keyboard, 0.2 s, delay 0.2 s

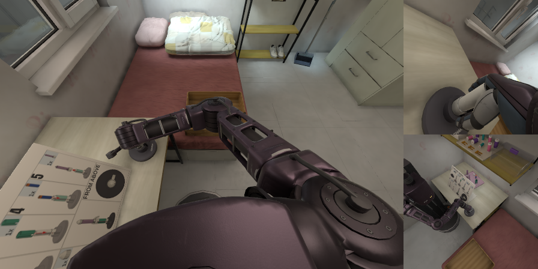R -277 513 262, -2 100 1, -58 -2 81, 55, tips 13 6 104, 18 72 105, 3 73 106, -10 73 102, -23 75 92. Base. Camera 1356, 0 87 50, 100 0 0

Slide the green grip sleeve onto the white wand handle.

> d22 r18 w19 q5
